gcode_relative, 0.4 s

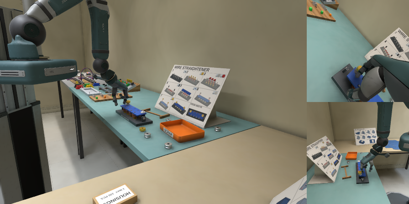R 298 320 71, 0 0 -100, 63 78 1, 23, tips 15 18 124, 15 69 124, 6 43 74. Base. Camera 631 -688 331, -14 96 -24, 99 15 0

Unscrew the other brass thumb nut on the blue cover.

G91 G1 X15.2 Y1.2 Z0.2 A-0.3 B0.3 C-1.4 S27.9
M100 (index) 0.1 5.0 0.7
